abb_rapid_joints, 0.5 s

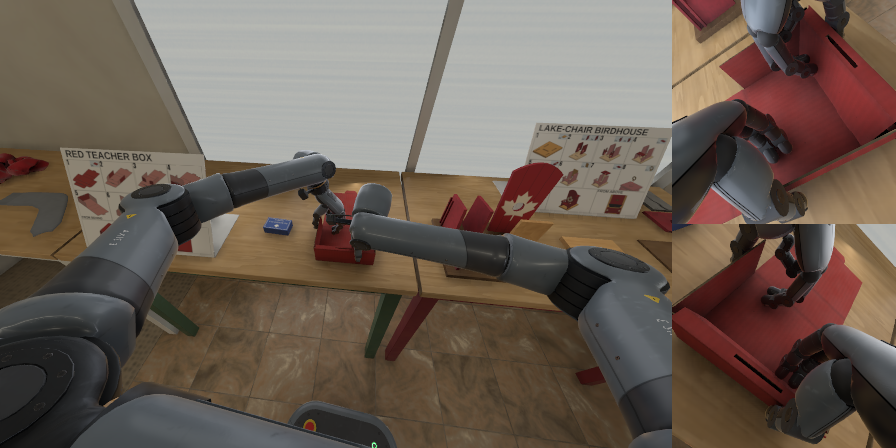R joints 67 35 -76 103 56 -79 75, 525 32 40, -32 -5 -94, 94 13 -33, 30, tips 17 29 123, 26 75 125, 6 75 124, -13 41 63. L joints 67 45 -68 75 97 -71 -40, 621 151 26, -14 28 -95, -16 94 30, 44, tips 17 -17 123, 26 -77 124, 6 -77 124, -13 -40 67. Torso joints 609. Base. Head 11 46. Camera 126 16 565, 69 14 -72, 20 -98 0
T_ROB_R: MoveAbsJ [67.2,35.2,-75.9,103.1,55.7,-79.3,75.0], vmax, fine, tool0;
T_ROB_R: g_MoveTo 29.7;
T_ROB_R: Set_thumb [17.1,28.6,122.8];
T_ROB_R: Set_index [26.0,74.5,124.6];
T_ROB_R: Set_middle [5.6,75.1,124.5];
T_ROB_R: Set_ring [-13.3,41.2,62.9];
T_ROB_L: MoveAbsJ [66.6,45.2,-68.0,74.5,96.9,-70.5,-40.2], vmax, fine, tool0;
T_ROB_L: g_MoveTo 43.6;
T_ROB_L: Set_thumb [17.0,-16.9,123.4];
T_ROB_L: Set_index [26.3,-77.0,124.4];
T_ROB_L: Set_middle [5.6,-76.9,124.2];
T_ROB_L: Set_ring [-13.1,-39.9,66.5];
Set_torso [608.6];
Set_base [0.0,0.0,0.0];
Set_head [11.5,45.8];

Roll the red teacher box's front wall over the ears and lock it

T_ROB_R: MoveAbsJ [67.0,36.2,-76.3,104.5,54.7,-78.0,72.6], vmax, fine, tool0;
T_ROB_R: g_MoveTo 11.7;
T_ROB_R: Set_thumb [17.1,32.2,121.9];
T_ROB_R: Set_index [26.0,68.9,123.6];
T_ROB_R: Set_middle [5.6,70.4,123.5];
T_ROB_R: Set_ring [-13.2,41.3,62.8];
T_ROB_L: MoveAbsJ [66.5,43.8,-68.6,72.4,96.9,-70.8,-41.0], vmax, fine, tool0;
T_ROB_L: g_MoveTo 54.3;
T_ROB_L: Set_thumb [16.8,-17.1,123.4];
T_ROB_L: Set_index [26.3,-77.1,124.4];
T_ROB_L: Set_middle [5.6,-98.4,126.7];
T_ROB_L: Set_ring [-13.2,-40.0,66.2];
